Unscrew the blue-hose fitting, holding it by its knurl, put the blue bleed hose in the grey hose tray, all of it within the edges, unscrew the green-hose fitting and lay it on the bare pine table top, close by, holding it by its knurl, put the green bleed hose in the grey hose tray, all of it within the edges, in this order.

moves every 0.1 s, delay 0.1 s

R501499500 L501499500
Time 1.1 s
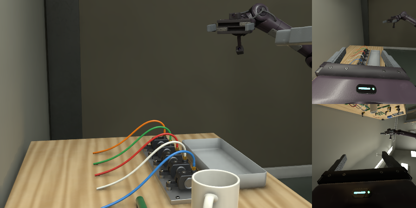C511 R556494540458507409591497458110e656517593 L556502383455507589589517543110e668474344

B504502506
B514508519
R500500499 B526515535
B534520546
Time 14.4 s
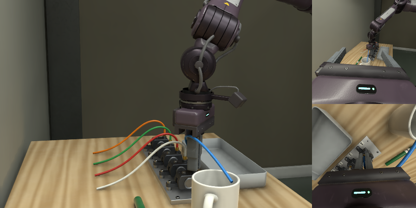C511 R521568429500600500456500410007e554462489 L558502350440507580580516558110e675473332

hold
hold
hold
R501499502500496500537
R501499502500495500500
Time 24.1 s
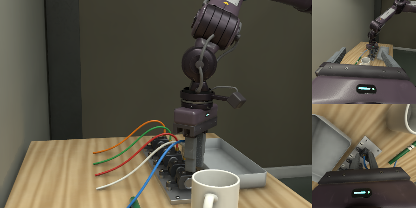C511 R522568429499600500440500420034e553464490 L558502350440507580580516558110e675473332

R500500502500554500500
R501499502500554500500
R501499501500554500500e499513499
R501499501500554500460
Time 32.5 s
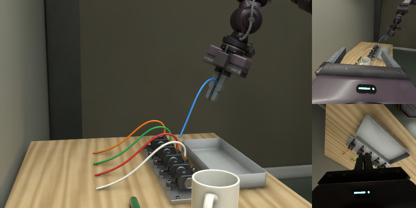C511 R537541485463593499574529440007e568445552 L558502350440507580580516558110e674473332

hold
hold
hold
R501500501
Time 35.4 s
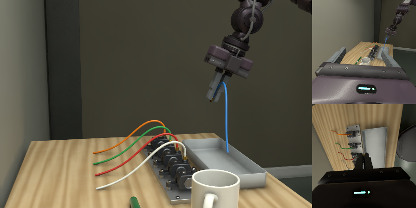C511 R538541484463593499591536520007e567445551 L558502350440507580580516558110e674473332

hold
hold
hold
hold
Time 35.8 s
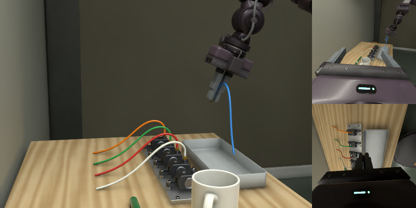C511 R538541483462593500589536529007e566445550 L558502350440507580580516558110e674473332

hold
hold
hold
R501500501
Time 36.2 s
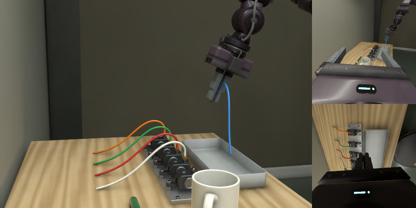C511 R538541483462593500589536529007e566445550 L558502350440507580580516558110e674473332

hold
hold
R501499501
hold
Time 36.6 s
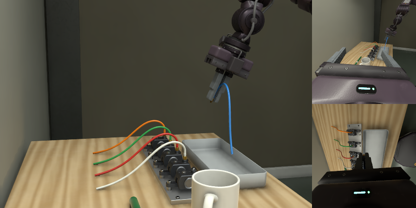C511 R538541483462593500589536529007e566445550 L558502350440507580580516558110e674473332

hold
hold
hold
hold
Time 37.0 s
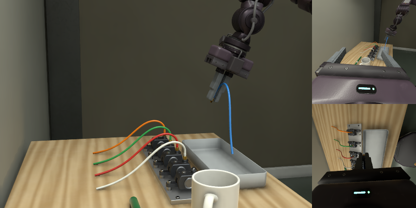C511 R538541483462593500589536529007e566445550 L558502350440507580580516558110e674473332

hold
R501515500500501500500
R501531500500502500500e485521492
R497539507e487535502
R493542516499501500500e496543518
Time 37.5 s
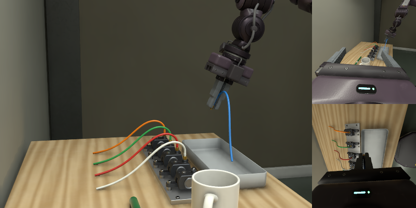C511 R538548483462593500589536528007e563449548 L558502350440507580580516558110e674473332

R490542524e504542524
R490540526e509540525
R492535521e507530517
R494530515e506522511
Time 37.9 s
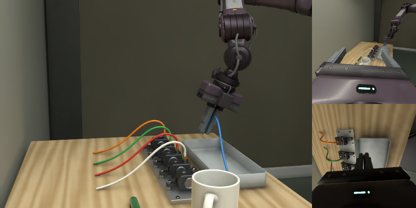C511 R534567491463593500590536527007e564467557 L558502350440507580580516558110e674473332

R497523508e503517506
R500517503500500500512e499513501
R501509502
R500502501
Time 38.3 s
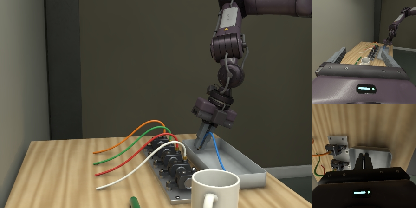C511 R532578495463593501590536527007e566475560 L558502350440507580580516558110e674474332

hold
hold
hold
hold
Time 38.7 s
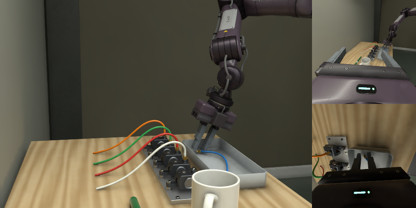C511 R532579496463593501589536527019e566475560 L558502350440507580580516558110e674474332

hold
hold
hold
hold
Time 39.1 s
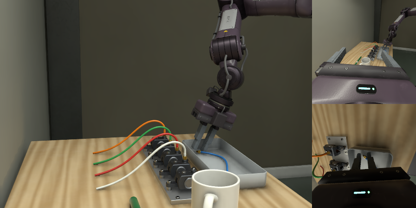C511 R532579495463593500590536527019e566475560 L558502350440507580580516558110e674474332

R501497501
R503486501499502500500
R505473501498505499500
R507460501497507499500
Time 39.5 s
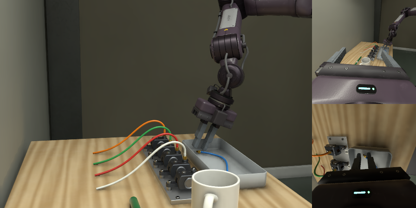C511 R532576495463593500590536525019e566474561 L558502350440507580580516558110e674474332

R507452501497508499500
R506452500496512498500
R503458499495515497500e502483500
R500470497494516497500e499484496
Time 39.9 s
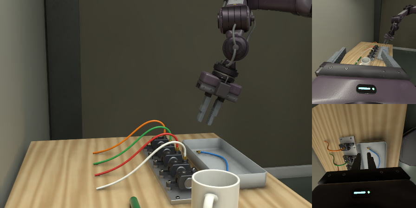C511 R535556495465594500593535511019e570469565 L558502350440507580580516558110e674474332

R496483496494517497500e496484492
R494493496495517497500e493489490
R493497496495517497500e493495491
R494500495494517497500
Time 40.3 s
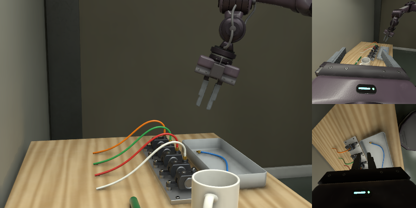C511 R533548493469595500594531484019e569462562 L558502350440507580580516558110e674474332

R494500495494518497500
R494499496495518497500
R493499496495517497518
R493500496495517498500
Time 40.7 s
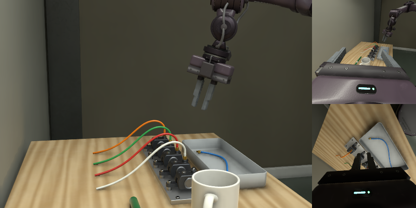C511 R530548491474597500587524456019e567462559 L558502350440507580580516558110e674474332

R493500496496517498500
R493500495496517497500e493491488
R494499495496517497500e494489488
R494499496496518497500e494496490
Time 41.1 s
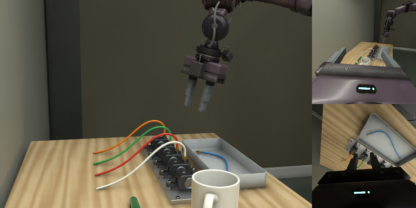C511 R526548488478598500573516433037e564461556 L558502350440507580580516558110e674473332

R494500496496518497500e494500491
R493500496497517498500
R493500496497517498500e494496489
R493499496497518497500e495492489
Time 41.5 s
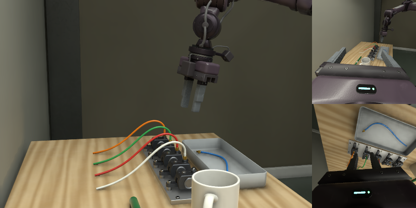C511 R523548486482598500552510415037e562460552 L558502350440507580580516558110e674473332

R493499496497518497500e495496490
R494499496497518497500e494500489
R494500496497518497500
R493500495498517498500
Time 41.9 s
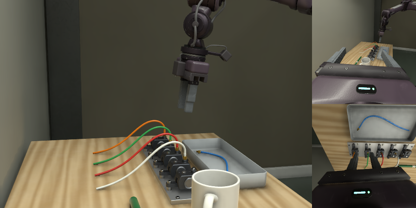C511 R520548484487599500527504404037e560458547 L558502350440507580580516558110e674473332

R493500496498517498500e495494486
R494499496498518497500e496493487
R493498496498518497500e495499487
R493499495499518497500
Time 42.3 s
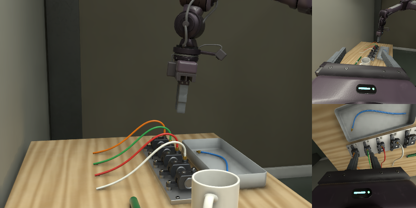C511 R516548481491600500499500400037e558456543 L558502350440507580580516558110e674473332

R493500496499518498500
R494502496499518498500
R495505497499517497500
R495512497499517497500
